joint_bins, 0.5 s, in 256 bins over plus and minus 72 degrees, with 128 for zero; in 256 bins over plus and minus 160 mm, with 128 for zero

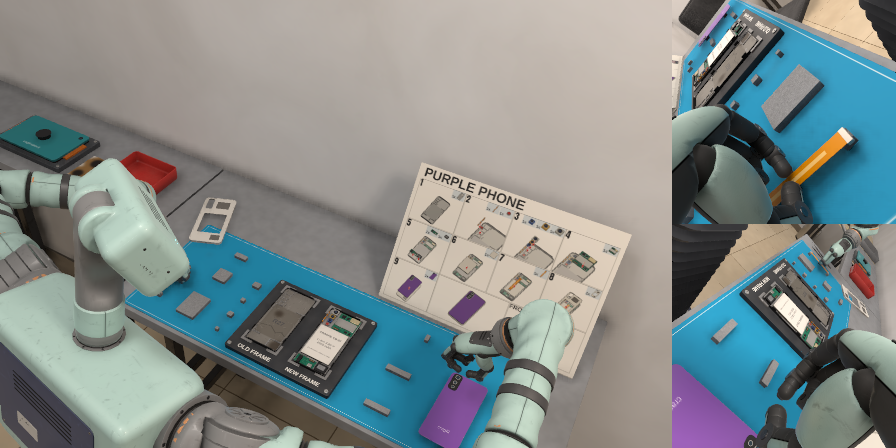R joints 59 75 -28 79 158 -120 -35, 508 -359 119, 0 0 -100, -13 99 0, 1, tips 15 29 91, 15 50 92, 6 36 62. L joints 28 89 -28 122 127 -60 -35, 392 271 6, 0 0 -100, -17 98 0, 1, tips 15 -28 90, 16 -47 91, 5 -36 58. Torso joints 171. Base. Camera -193 -598 1053, 60 46 -66, 63 -77 4

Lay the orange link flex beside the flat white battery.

128 128 128 128 128 128 128 4 128 128 128 128 128 128 128 128 128 130 130 129 130 131 127 130 0 128 128 128 128 128 128 128 128 126 128 128 128 128
